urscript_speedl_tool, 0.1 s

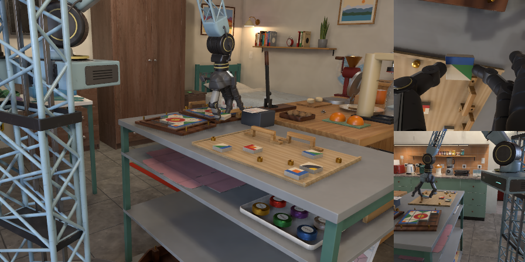R 115 271 1325, 8 99 10, 61 -13 78, 45, tips 0 -35 175, 30 95 176, 0 33 178, -30 103 173. Camera 373, 1 26 97, 100 -3 0

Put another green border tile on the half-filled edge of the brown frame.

speedl(in_tool([0.256, -0.027, 0.014, -0.09, 0.00, -0.01]), a=5)
rq_move(204)
set_thumb([0.000, 0.000, 0.000])
set_index([0.000, 0.000, 0.000])
set_middle([0.000, 0.000, 0.000])
set_ring([0.000, 0.000, 0.000])
